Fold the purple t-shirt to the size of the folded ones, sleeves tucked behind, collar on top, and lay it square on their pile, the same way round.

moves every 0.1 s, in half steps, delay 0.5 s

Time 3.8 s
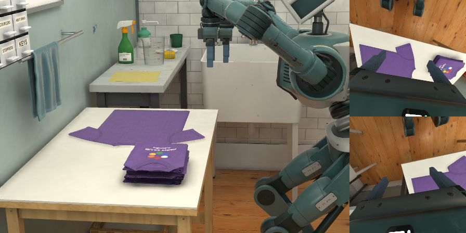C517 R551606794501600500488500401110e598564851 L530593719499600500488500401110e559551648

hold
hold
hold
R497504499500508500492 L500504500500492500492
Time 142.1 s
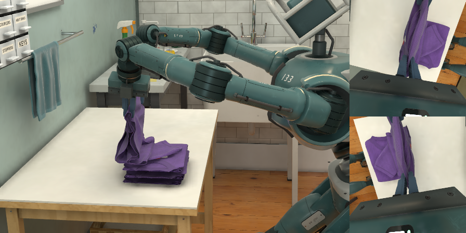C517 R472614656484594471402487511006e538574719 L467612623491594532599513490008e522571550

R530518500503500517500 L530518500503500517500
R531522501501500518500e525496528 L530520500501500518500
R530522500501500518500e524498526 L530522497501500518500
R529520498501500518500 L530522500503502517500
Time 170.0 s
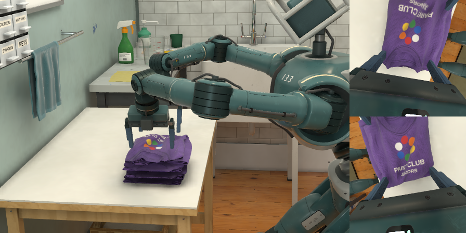C517 R487636655496596471401500511110e540583727 L482634621503596529599500489110e522579542

R542456497501500506500 L542456497500500504500
R542462497500500504500 L544462496500500504500
R537470497500500504500 L539472496500500504500
R530478497 L530478497
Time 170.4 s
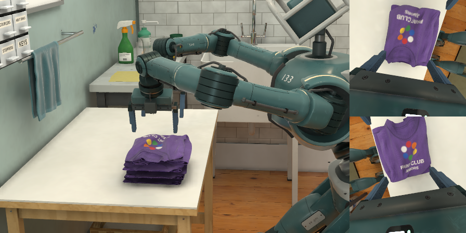C517 R490623655495596471401498511110e542578727 L485622620501596529599502489110e524573541

R519488496 L518488499501500502500
R506496499500500500500
hold
hold
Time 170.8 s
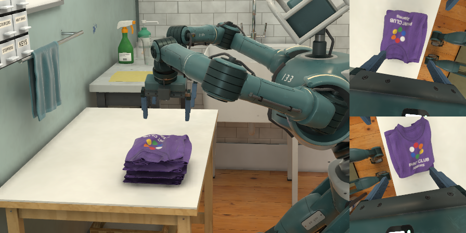C517 R499614654490595472401493511110e546572731 L494613620497596529599506490110e528567537

R487500505503490501500 L508500493498512501500
R474500510504478503500 L514500488495522503500
R463502512505472502500 L519502485495528503500
R458502512505470502497 L523502487495530503497
R455502509506470503500 L525502488495532503500
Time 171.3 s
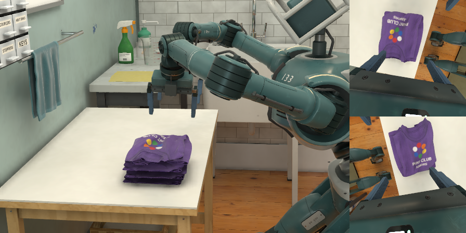C517 R503612654489595472401492511110e548570732 L497610619496595530599507490110e530566535

R452502508506468503496 L526504490496532505500
R447504504508466502500 L527506494496534505500
R447506500508464502500 L527508499493536504497e500496504
R447506495507464505500 L527508503493536504500
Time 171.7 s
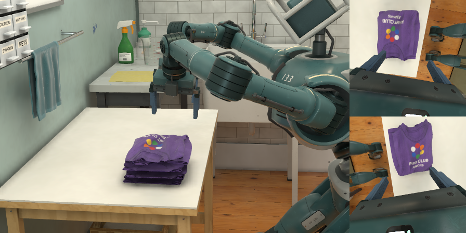C517 R498612656492596473400491498110e546572730 L500610617498596528597509477110e530566534

R447508491507464505496 L527510508493536504500
R447510486507464505500 L525514511493538504500
R451516482509462504500 L521518518494538506496
R453518478509462504500 L519522522494538506500
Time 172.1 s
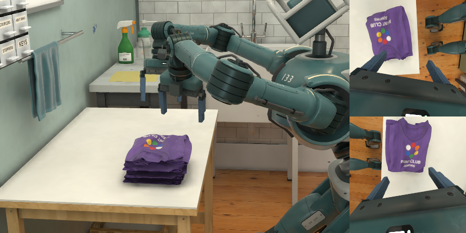C517 R487613657496597476404490474105e540573724 L505611615501597524588510454107e531568532

R456520474507462505497 L518526524493538504500
R459524472506462503500 L516528525493538504500
R464528472506462503500 L514532529494538506496e484504537
R468534472507462505500 L511536528496536505500e484506537
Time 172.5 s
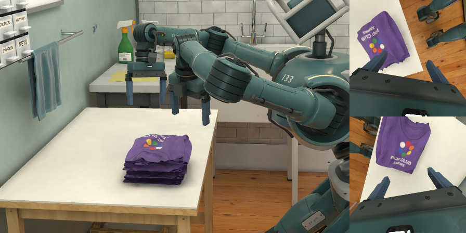C517 R476614656500598481415490449101e534575712 L511614617504598518572510431104e529567535

R472538474507464505496 L508540527495536503500
R476542474507466505500 L506542527493536504500
R481546474509466504500 L505546525494534506497
R486546478506466503500 L503546521496532505500
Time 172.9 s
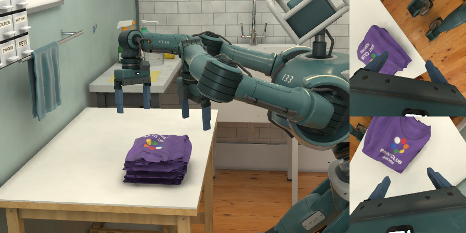C517 R467619651502599487433491427098e528577697 L515619622504599512549508413100e526569542

R489548481506468503497 L503548517496532505500
R492550486506470503500 L499548514496530505500
R496550489506474503500 L500548512495528503500
R498548492504480503500 L498546508497520502500
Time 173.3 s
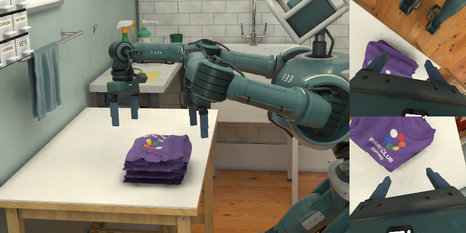C517 R461627645502600492455494411094e526581683 L517627628504600506523505403096e522571550

R500546496503486501500 L497544506499514503497
R501542497501492502500 L497540504
R503534496 L498532501500502500500e497510504
R503520501500500500500 L498518501
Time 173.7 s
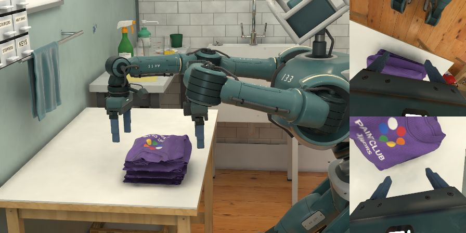C517 R458637641501600498478498403091e525587674 L517637632501600502500502400093e519576556

hold
hold
hold
hold
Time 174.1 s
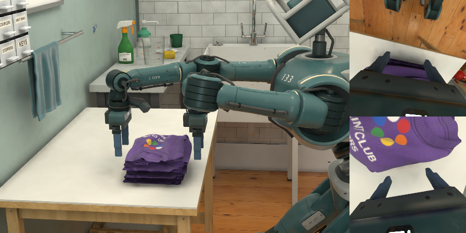C517 R458647639500600500489500401091e525592674 L517647633500600500488500401090e517581559

R502500499 L497500499
R504500500 L494500501
R507500501 L491500500
R507500501 L491500500
R506500499 L491500500
R506500499 L489500501
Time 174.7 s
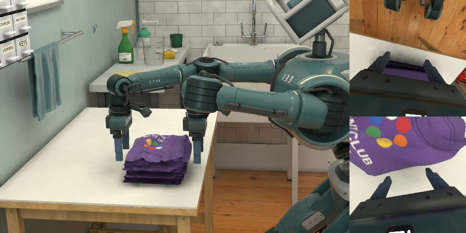C517 R459649639500600500489500401091e525593675 L516649633500600500488500401090e517581560

R506500499 L488500502
L488500502
L489500501
L489500501
